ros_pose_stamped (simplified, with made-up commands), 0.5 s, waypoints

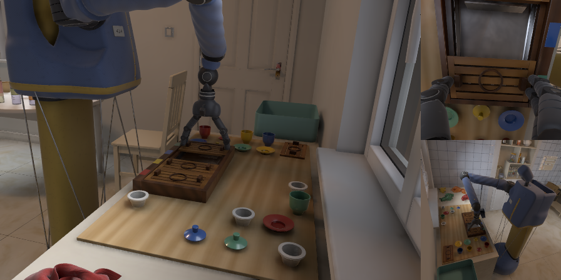R 535 -115 69, 0 -1 -100, -100 8 0, 152, tips 0 -90 176, 15 88 178, -15 88 178. Base. Camera 761 -1348 475, -16 94 -30, 98 18 4
pose: {position: {x: 0.5355, y: -0.1149, z: 0.0694}, orientation: {x: 0.677, y: -0.736, z: 0.004, w: 0.003}}
gripper: {position: 0.1523}
thumb: {thumb_x: 0.0000, thumb_y: -0.0903, thumb_z: 0.1763}
index: {index_x: 0.0152, index_y: 0.0884, index_z: 0.1782}
middle: {middle_x: -0.0152, middle_y: 0.0879, middle_z: 0.1781}
base: {forward: 0.0000, left: 0.0000, turn_left: 0.000}

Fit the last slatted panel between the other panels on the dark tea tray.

pose: {position: {x: 0.5410, y: -0.1115, z: 0.0919}, orientation: {x: 0.677, y: -0.736, z: 0.000, w: 0.005}}
thumb: {thumb_x: 0.0000, thumb_y: -0.0920, thumb_z: 0.1763}
index: {index_x: 0.0152, index_y: 0.0897, index_z: 0.1783}
middle: {middle_x: -0.0152, middle_y: 0.0903, middle_z: 0.1781}
base: {forward: 0.0002, left: 0.0003, turn_left: 0.000}
